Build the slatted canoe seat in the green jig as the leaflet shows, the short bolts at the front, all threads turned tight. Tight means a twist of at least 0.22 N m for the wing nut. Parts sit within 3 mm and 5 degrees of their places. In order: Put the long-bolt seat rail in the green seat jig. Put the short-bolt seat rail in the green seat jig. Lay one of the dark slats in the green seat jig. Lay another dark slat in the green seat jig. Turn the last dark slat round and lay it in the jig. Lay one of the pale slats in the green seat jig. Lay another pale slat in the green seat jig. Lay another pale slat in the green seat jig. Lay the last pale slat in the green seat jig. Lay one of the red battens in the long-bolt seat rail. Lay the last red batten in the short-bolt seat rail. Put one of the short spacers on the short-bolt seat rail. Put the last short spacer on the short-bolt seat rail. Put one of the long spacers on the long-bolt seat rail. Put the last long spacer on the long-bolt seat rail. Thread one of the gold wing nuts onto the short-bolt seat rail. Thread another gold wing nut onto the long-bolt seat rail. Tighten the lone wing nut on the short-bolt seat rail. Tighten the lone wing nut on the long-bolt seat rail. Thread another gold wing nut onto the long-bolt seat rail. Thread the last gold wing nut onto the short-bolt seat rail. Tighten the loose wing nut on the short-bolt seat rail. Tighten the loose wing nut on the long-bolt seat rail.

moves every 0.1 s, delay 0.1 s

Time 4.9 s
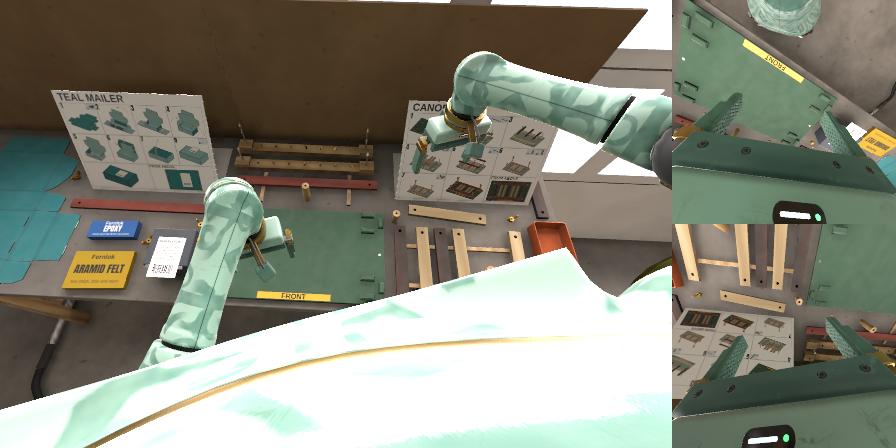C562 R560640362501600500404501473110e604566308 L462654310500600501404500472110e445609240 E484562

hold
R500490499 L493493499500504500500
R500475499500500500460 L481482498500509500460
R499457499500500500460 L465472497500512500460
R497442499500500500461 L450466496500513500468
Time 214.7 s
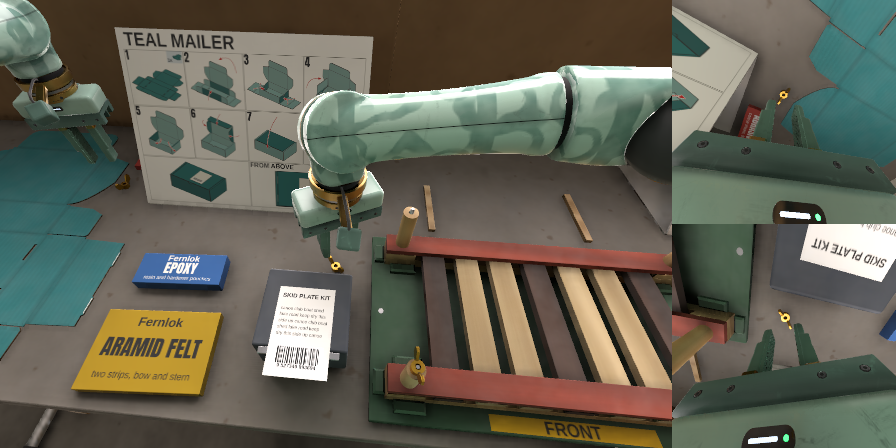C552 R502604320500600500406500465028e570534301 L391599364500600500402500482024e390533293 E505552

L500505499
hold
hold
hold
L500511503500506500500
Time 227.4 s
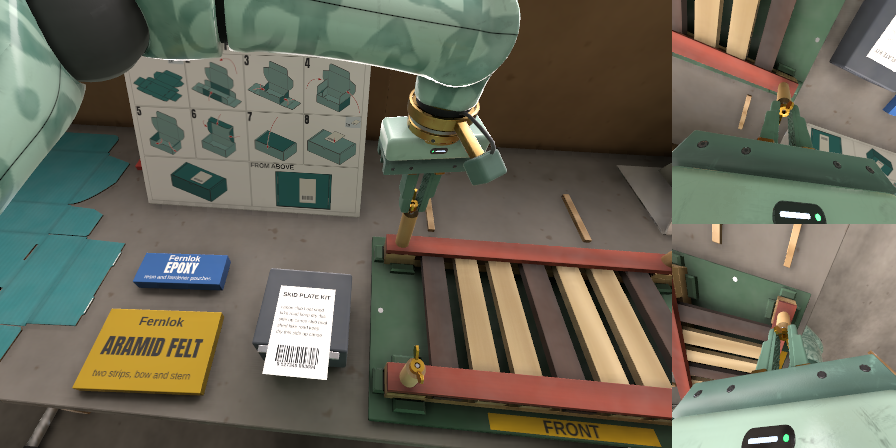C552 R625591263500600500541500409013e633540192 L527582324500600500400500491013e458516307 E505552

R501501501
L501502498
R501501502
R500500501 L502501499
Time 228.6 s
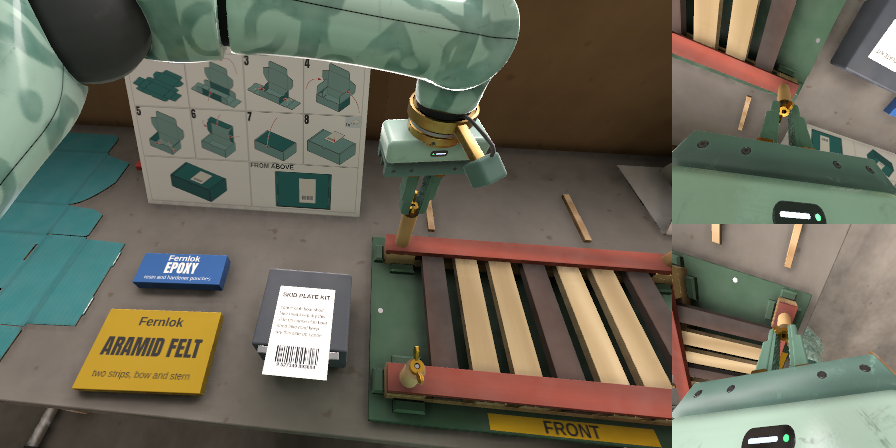C552 R625592264500600500541500409013e633540192 L527583324500600500400500491013e459516307 E505552

R499499500
hold
hold
R499500500501525500500 L500499501500525500500
R499500500501550500500e499492498 L500499501500550500500
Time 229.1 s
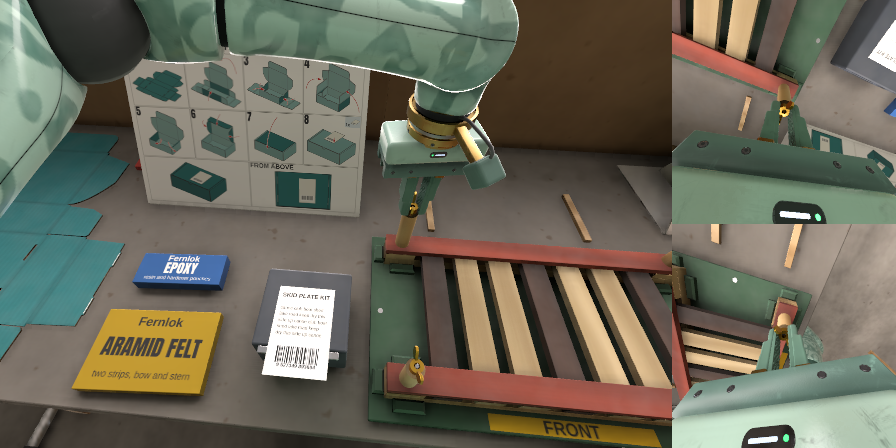C552 R625592264500600500538500408013e632540192 L527583323500600500400500494013e458517307 E505552

R499500500500561501500 L500499500500561500500
R499500500500561501500e500492501 L500499500499562500500
R499500500500561501500 L500499500499562500500
R499500500500562501500e501491500 L501499500500562500500
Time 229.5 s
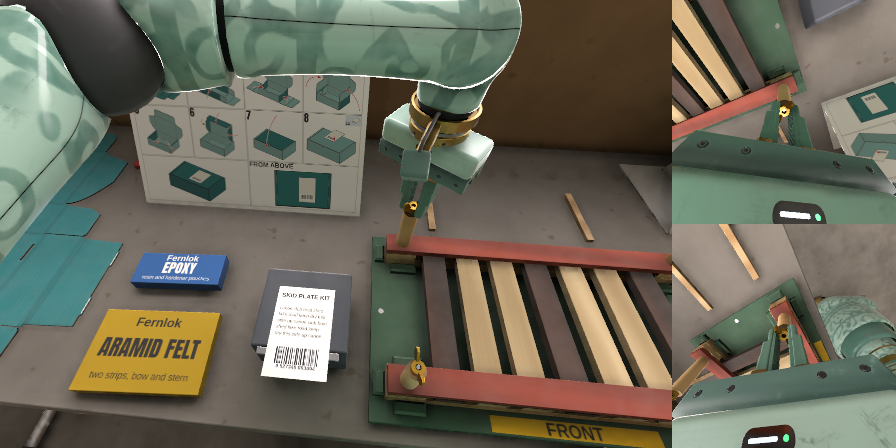C552 R625591263500600500454500411013e632535191 L527583323499600500431500572013e457524309 E505552

R499500500500562501500 L501499500500562500500
R499500500500561501500e500490500 L501499500499562500500
R499500499500561501500 L500499500499562500500
R499501499500562501500e499491500 L500499500500562500500
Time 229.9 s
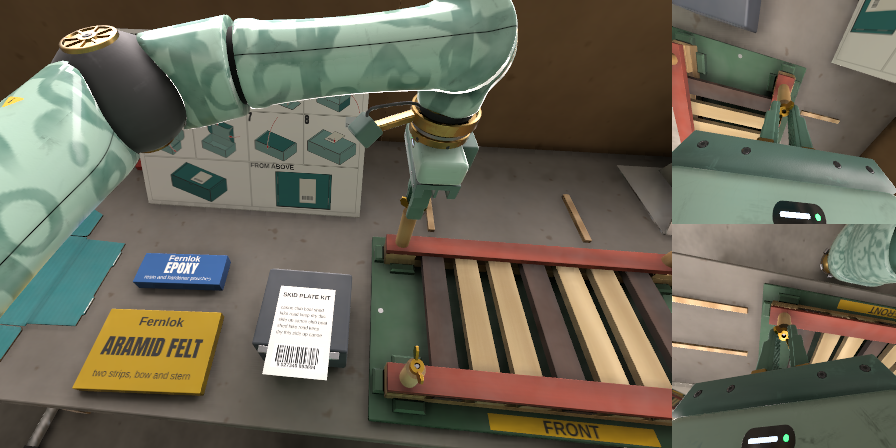C552 R626592264500600500402500480013e633532192 L528584323499600500514500599013e458533310 E505552

R499501499500562501500 L501499500500561499500
R498501499500562501500e499491501 L501499500499561500500
R498501499500562501500 L501499500499562500500
R498501499500561501500e499491501 L501499500500562499500
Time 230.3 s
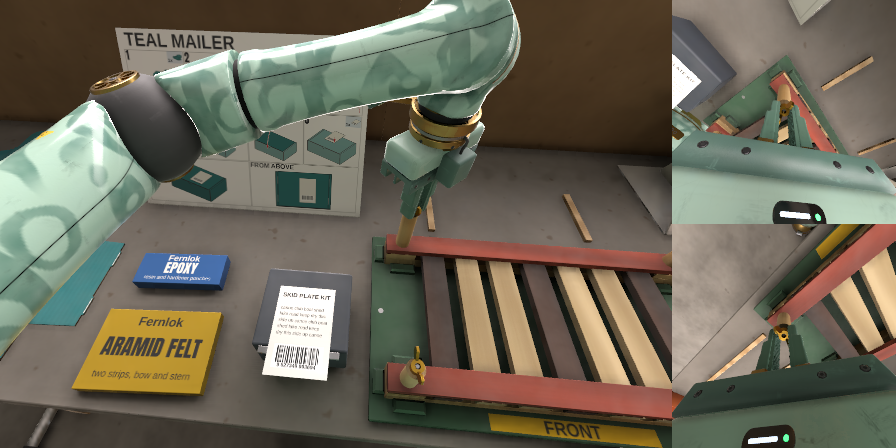C552 R626592263500600500424500565013e632527192 L527583323499600500586501552013e459542310 E505552

R498501499500561501500 L501499500500562499500
R498501499500554501533e499492501 L501499500500554499533
R498501499500512501500 L501499500500512499500e500498500
R499500500500467500500 L501499500500467500500
